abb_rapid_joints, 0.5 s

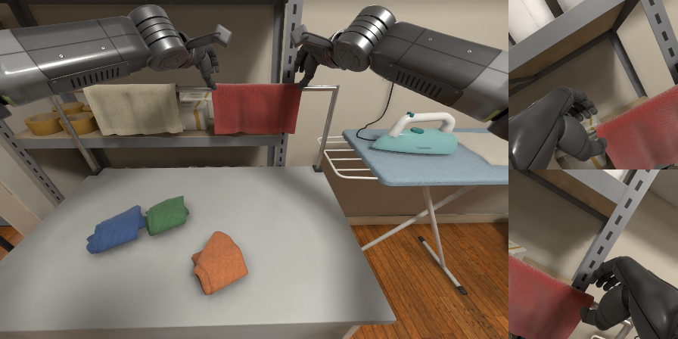R joints 125 28 -97 69 63 -43 57, 754 -124 1159, 56 20 -80, 82 2 57, 43, tips 15 20 124, 21 77 125, 4 79 125, -13 79 122, -28 81 110. L joints 132 25 -109 70 64 -41 68, 749 107 1159, 57 -18 -80, -82 -1 -57, 43, tips 15 -19 124, 21 -77 125, 4 -77 125, -13 -79 122, -28 -81 109. Torso joints 182. Base. Head 0 27. Camera 170 0 1279, 80 0 -60, 0 -100 0
T_ROB_R: MoveAbsJ [124.9,28.4,-96.6,69.2,62.9,-43.2,56.8], vmax, fine, tool0;
T_ROB_R: g_MoveTo 42.7;
T_ROB_R: Set_thumb [15.3,19.9,124.0];
T_ROB_R: Set_index [21.1,76.5,125.1];
T_ROB_R: Set_middle [3.9,78.7,124.8];
T_ROB_R: Set_ring [-12.6,79.2,121.7];
T_ROB_R: Set_little [-27.6,81.1,109.6];
T_ROB_L: MoveAbsJ [132.2,24.9,-109.1,70.5,64.3,-40.9,67.6], vmax, fine, tool0;
T_ROB_L: g_MoveTo 43.1;
T_ROB_L: Set_thumb [15.4,-18.9,124.1];
T_ROB_L: Set_index [21.0,-76.6,125.2];
T_ROB_L: Set_middle [3.9,-77.4,125.4];
T_ROB_L: Set_ring [-12.6,-79.5,121.8];
T_ROB_L: Set_little [-27.6,-80.9,109.1];
Set_torso [182.3];
Set_base [0.0,0.0,0.0];
Set_head [-0.1,27.0];

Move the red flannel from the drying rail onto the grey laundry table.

T_ROB_R: MoveAbsJ [121.4,26.0,-96.8,65.2,60.7,-40.1,57.2], vmax, fine, tool0;
T_ROB_R: g_MoveTo 48.5;
T_ROB_R: Set_thumb [15.2,15.2,124.2];
T_ROB_R: Set_index [21.2,78.1,125.3];
T_ROB_R: Set_middle [3.9,79.0,125.1];
T_ROB_R: Set_ring [-12.6,79.3,121.7];
T_ROB_R: Set_little [-27.6,80.9,109.7];
T_ROB_L: MoveAbsJ [129.0,22.0,-110.8,66.2,62.4,-37.6,69.2], vmax, fine, tool0;
T_ROB_L: g_MoveTo 48.0;
T_ROB_L: Set_thumb [14.5,-14.8,123.9];
T_ROB_L: Set_index [21.0,-78.7,125.2];
T_ROB_L: Set_middle [3.9,-78.1,125.1];
T_ROB_L: Set_ring [-12.7,-79.6,121.8];
T_ROB_L: Set_little [-27.6,-81.2,109.1];
